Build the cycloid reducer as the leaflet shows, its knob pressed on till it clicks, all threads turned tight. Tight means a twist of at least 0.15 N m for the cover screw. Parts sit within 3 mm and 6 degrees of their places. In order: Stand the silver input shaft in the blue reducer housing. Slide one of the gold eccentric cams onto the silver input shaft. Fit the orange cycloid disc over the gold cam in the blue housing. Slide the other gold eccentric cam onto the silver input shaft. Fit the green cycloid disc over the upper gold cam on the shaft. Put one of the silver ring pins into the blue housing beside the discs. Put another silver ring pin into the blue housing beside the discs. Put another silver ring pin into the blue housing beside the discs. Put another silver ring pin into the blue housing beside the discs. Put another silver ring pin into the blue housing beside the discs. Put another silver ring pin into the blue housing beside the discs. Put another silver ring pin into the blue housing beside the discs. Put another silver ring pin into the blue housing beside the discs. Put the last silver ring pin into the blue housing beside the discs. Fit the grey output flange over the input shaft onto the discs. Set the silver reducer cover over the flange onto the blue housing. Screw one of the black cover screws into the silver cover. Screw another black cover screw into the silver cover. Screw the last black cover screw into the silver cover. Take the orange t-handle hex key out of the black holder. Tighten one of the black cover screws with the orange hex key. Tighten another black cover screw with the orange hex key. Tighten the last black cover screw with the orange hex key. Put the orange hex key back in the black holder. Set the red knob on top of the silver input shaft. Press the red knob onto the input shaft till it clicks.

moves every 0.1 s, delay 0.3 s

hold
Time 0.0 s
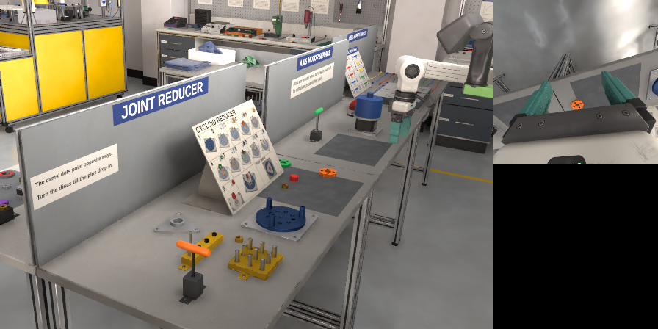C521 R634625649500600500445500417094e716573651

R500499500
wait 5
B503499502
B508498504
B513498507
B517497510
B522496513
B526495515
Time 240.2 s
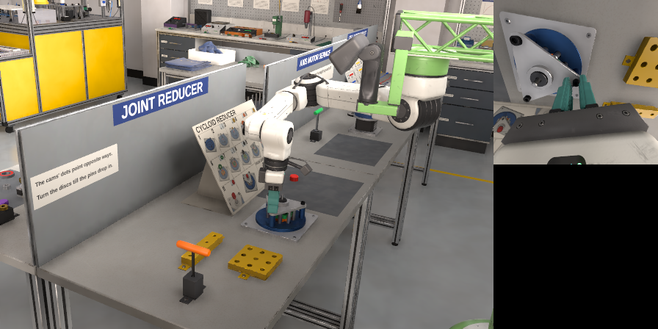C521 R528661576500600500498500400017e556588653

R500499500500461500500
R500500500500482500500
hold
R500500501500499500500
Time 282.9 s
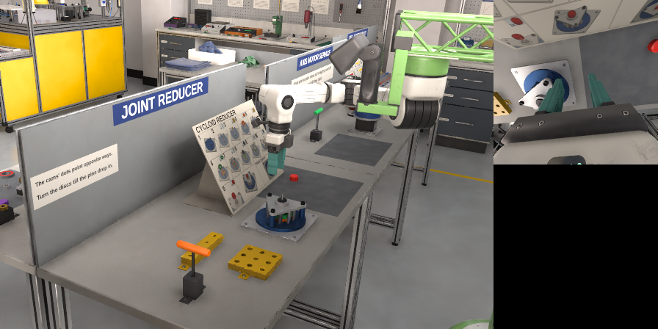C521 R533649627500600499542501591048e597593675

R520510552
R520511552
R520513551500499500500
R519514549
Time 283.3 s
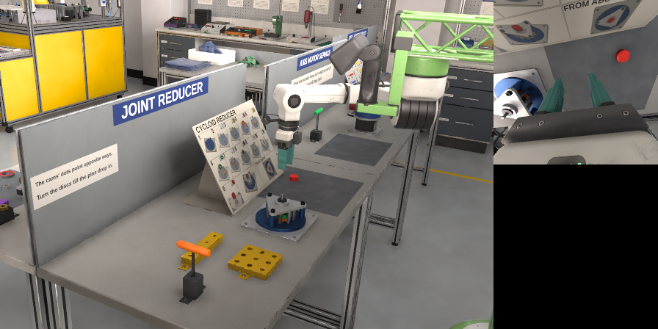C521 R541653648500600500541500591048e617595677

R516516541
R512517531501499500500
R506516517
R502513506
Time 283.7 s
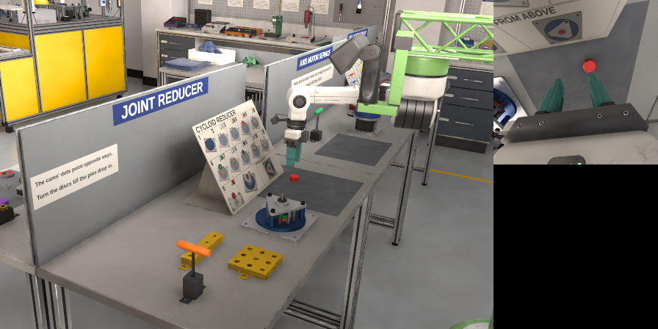C521 R550659669500600500540500591048e631596677

R500508500
hold
hold
hold
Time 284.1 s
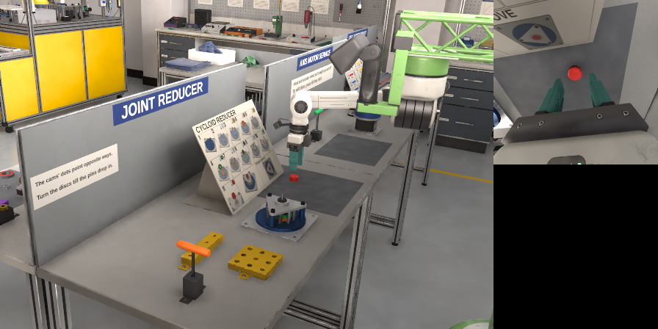C521 R552665675500600500539500592048e635598676

R500499500500495500500
R500500500500490500500
R500508500500484500500
R499517500500480500500
R499521500500483500500e498512498
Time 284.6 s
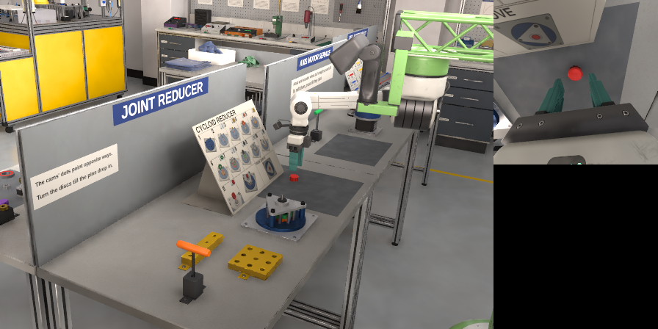C521 R552665675500600500537500593048e635598676

R500520500500489500500
R500516500500494500500
R500512499
R500506499
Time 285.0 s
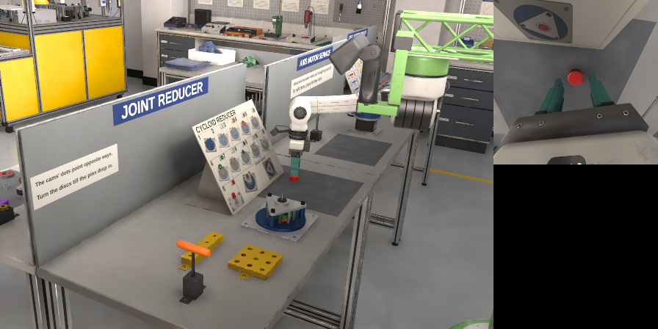C521 R552671675500600500514500599048e634601675

R500502500
hold
hold
R500499500500500500460
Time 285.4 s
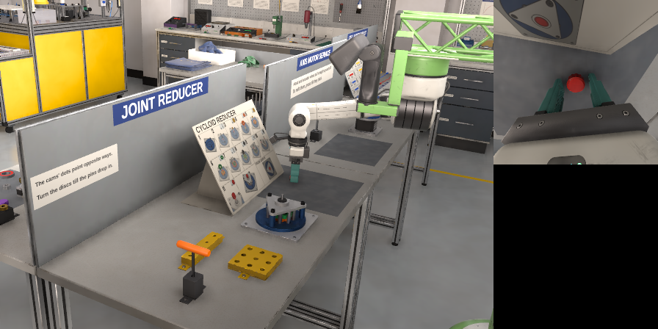C521 R552676675500600500509500600048e634603675

R500499500500500500460
R500499500500500500460
hold
R500500500500500500460
R500500500500500500466
hold
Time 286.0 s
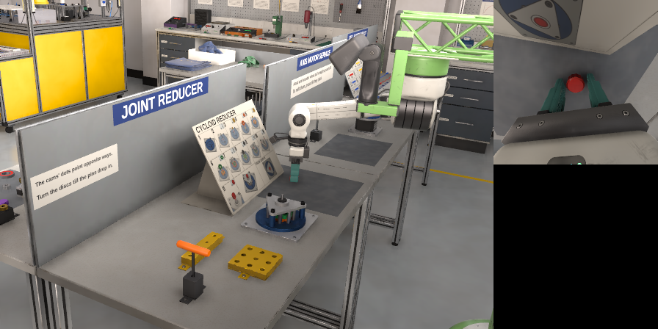C521 R552676675500600500509500600038e633603675

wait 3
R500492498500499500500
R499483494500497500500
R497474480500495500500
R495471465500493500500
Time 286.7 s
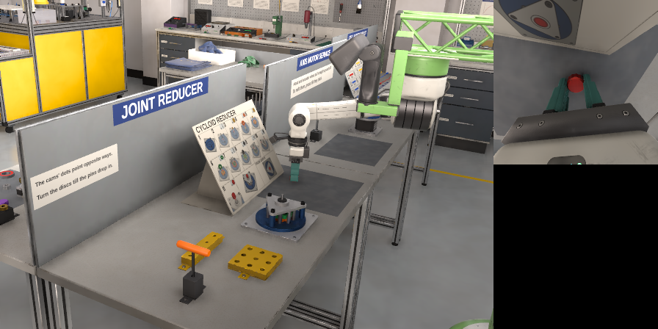C521 R552676675500600500509500600030e633603675

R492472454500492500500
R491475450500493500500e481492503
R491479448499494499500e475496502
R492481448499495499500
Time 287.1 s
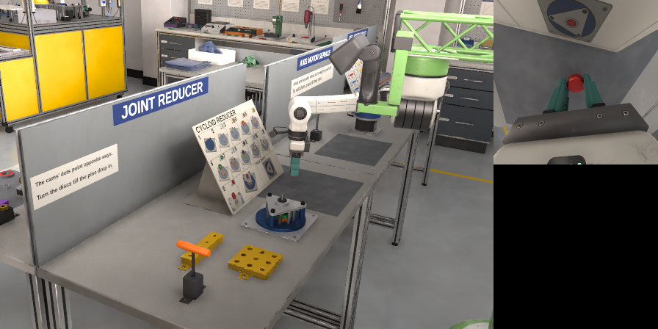C521 R551667667500600501502500600031e632598676

R491483447500495500500
R491484446500495500500
R491485446500495500500
R491486446499495500500
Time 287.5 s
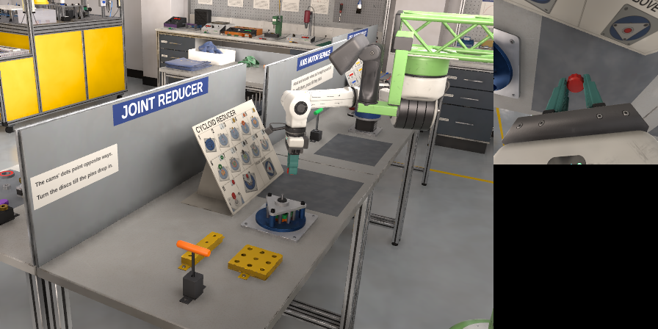C521 R547658646500600500493500600031e623595677

R491487445499495500500
R491488445500494500500e447500486
R491490445500494500500
R490493447500493500500
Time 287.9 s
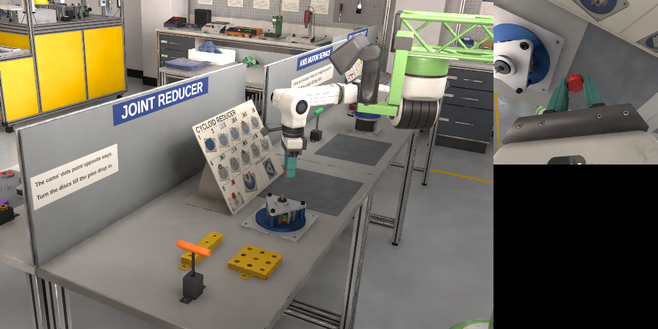C521 R542652624500600501486499599030e606593676

R492498453500492500500
R494503462499492500500
R497508477499494500500
R498509490
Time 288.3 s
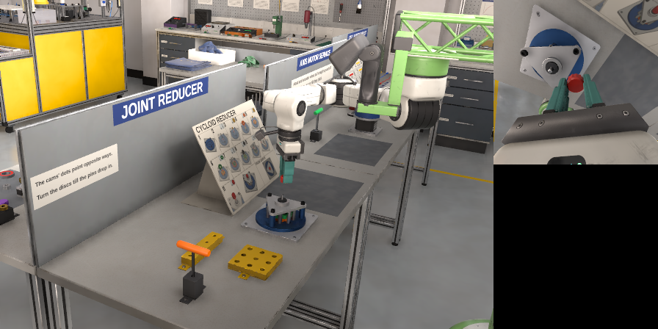C521 R538648601500600501477499597030e583592670

R499506498500499500500
R500502500
hold
hold
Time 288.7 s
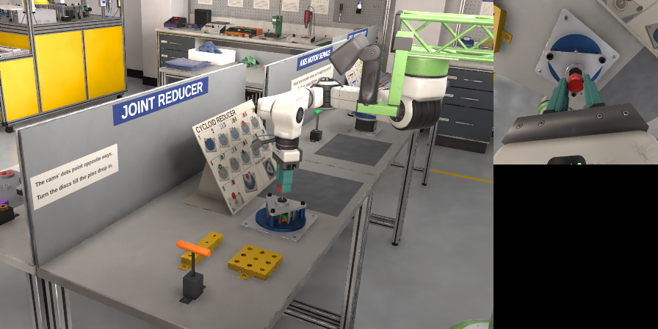C521 R536650591500600500469500595030e573594664

R501503500
R501507501
R501509501
R500510500
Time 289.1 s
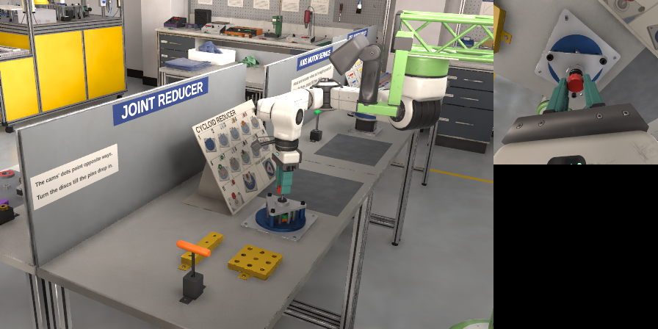C521 R536651591500600500469500595030e572594664

R500511500
R500511500
R500510500
R500511500
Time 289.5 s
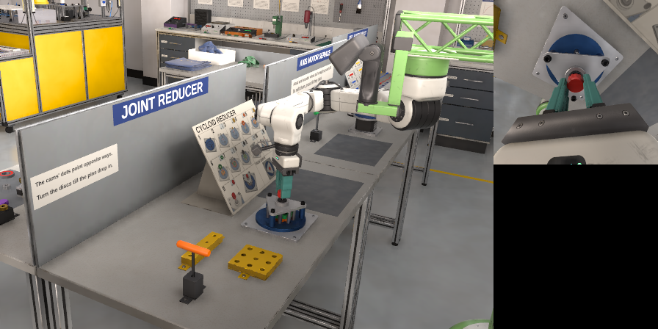C521 R536655591500600500469500595030e573596664

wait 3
R500507501
R500504501
R500500500
R501497500
hold
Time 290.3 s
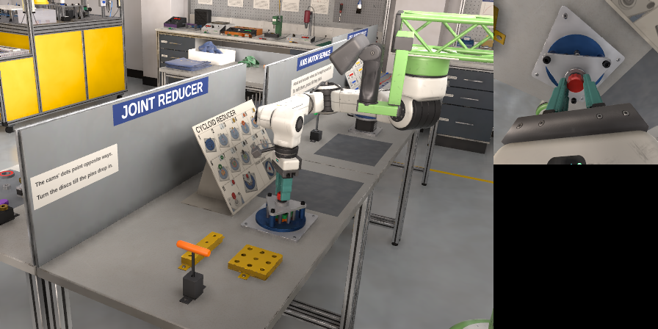C521 R536656591500600500469500595030e573597664

hold
R500499500
hold
hold
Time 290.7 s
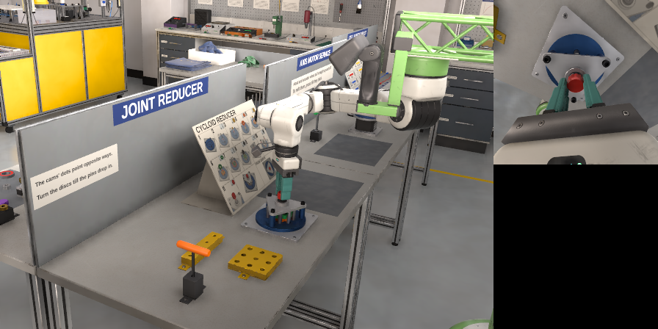C521 R536655591500600500469500595030e573597664

hold
R500501500
R500502500500500500511
R500502500
R500501500
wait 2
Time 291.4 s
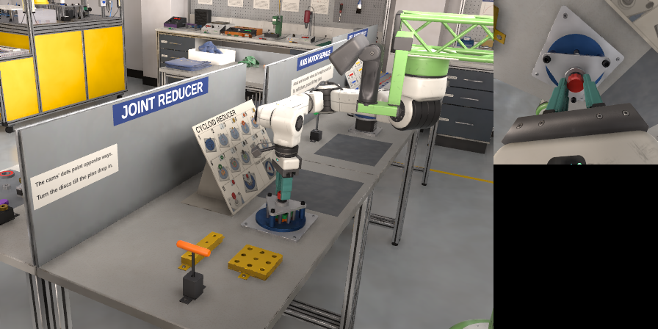C521 R536656591500600500469500595030e573597664

hold
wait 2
R500494500
R500489500
R500488500
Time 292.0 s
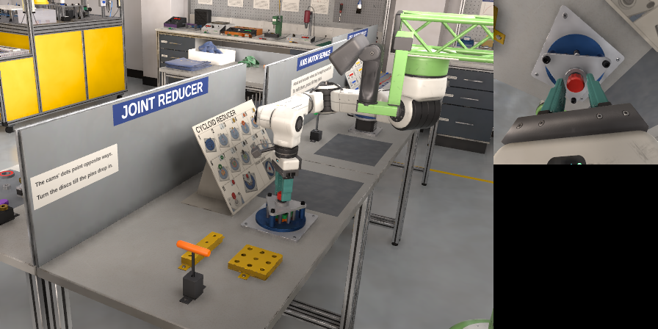C521 R536656591500600500469500595041e573597664

R500490500
R500494500
hold
hold
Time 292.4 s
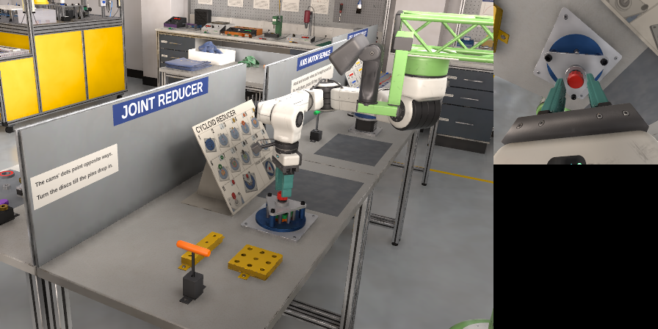C521 R536652591500600500469500595041e573595664

R500500500500500500471
hold
hold
hold
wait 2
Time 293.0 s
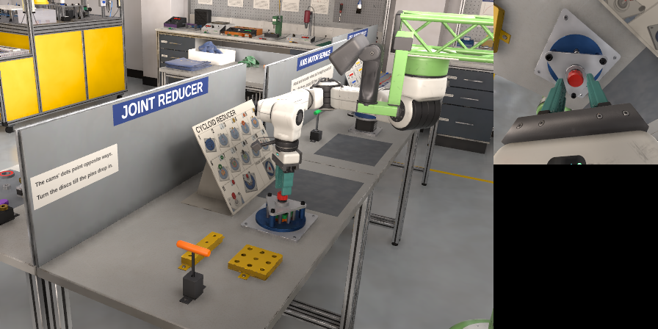C521 R536651591500600500469500595037e573594664

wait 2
R501501500
R500505500e502507501
R500508500
R500509500
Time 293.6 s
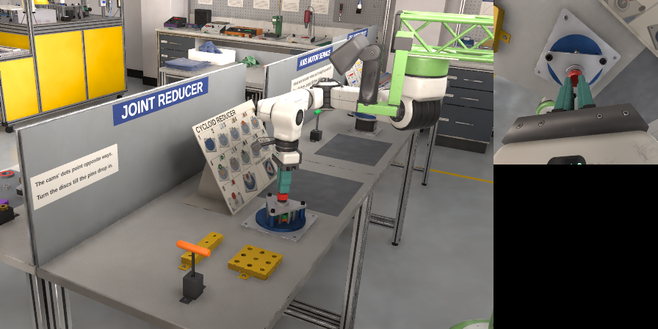C521 R536651591500600500469500595012e573594664

R500511500
R500513500
R500514500
hold
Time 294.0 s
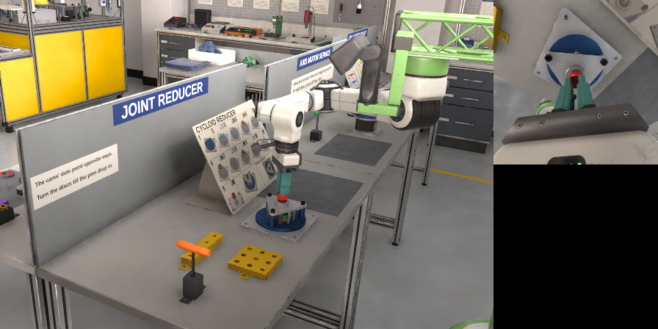C521 R536653591500600500469500595012e573596664

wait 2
R501508500
R501502500
R500497500
R500494500500500500529
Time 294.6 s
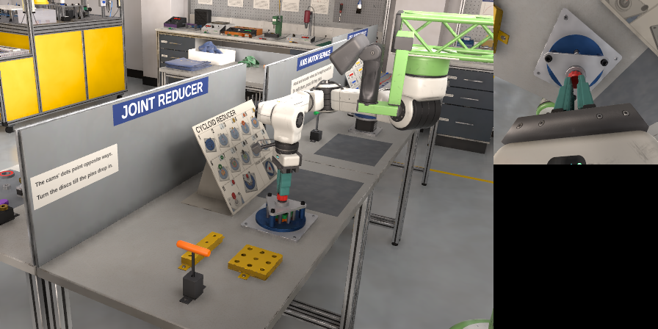C521 R536653591500600500469500595012e573596664

R500494500
hold
hold
hold
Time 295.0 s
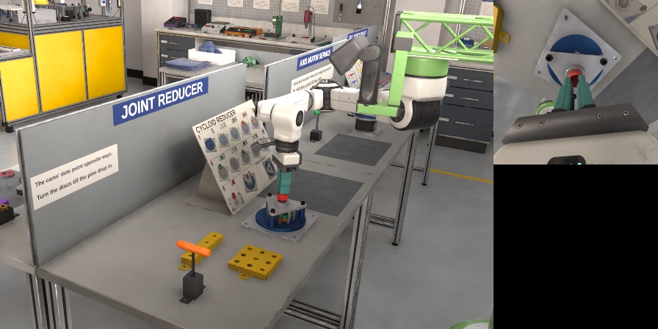C521 R536652591500600500469500595012e573595664

hold
hold
hold
hold
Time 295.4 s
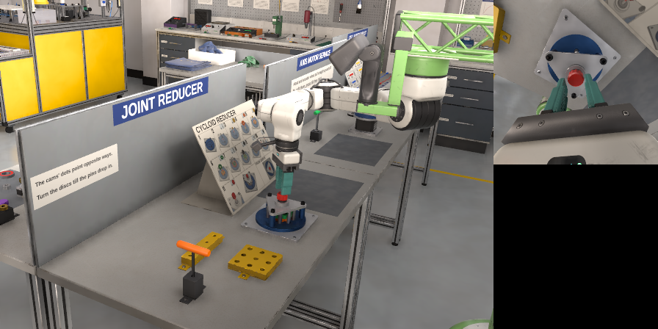C521 R536651591500600500469500595039e573595664

R500506500
R500511500
R500513500
R500510500500500500460
R501506500500500500460
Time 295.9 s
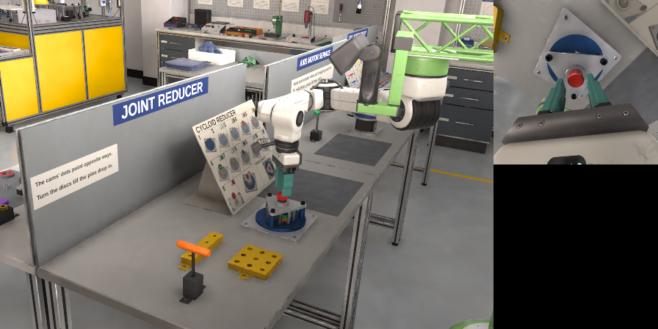C521 R536653591500600500469500595041e573595664

R500503500500500500460
hold
R500500500500500500463
hold
